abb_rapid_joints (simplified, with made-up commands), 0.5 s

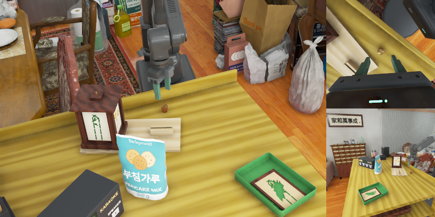R joints 0 15 109 1 57 -49, 382 -51 966, 0 0 -100, -76 65 0, 60. Torso joints 414. Camera 1730 -189 1906, -80 8 -60, 15 99 -8
MoveAbsJ [-0.4,14.8,108.9,0.7,57.1,-49.3], v10, fine, tool0;
g_MoveTo 60.2;
Set_torso [413.7];

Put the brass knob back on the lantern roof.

MoveAbsJ [-0.4,15.6,109.6,0.7,55.6,-48.8], v20, fine, tool0;
